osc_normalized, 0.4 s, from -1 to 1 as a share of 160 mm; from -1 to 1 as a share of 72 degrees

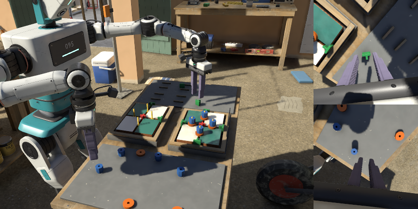R 477 -321 126, 0 0 -100, 60 -80 0, 18. L 614 285 73, 0 0 -100, -84 54 0, 41. Camera 969 -827 659, -40 78 -48, 90 44 -4

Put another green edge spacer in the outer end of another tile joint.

[0.000, 0.000, 0.000, 0.000, 0.000, 0.000, 0.72, 0.007, 0.012, -0.010, 0.001, 0.001, 0.008, 0.36]
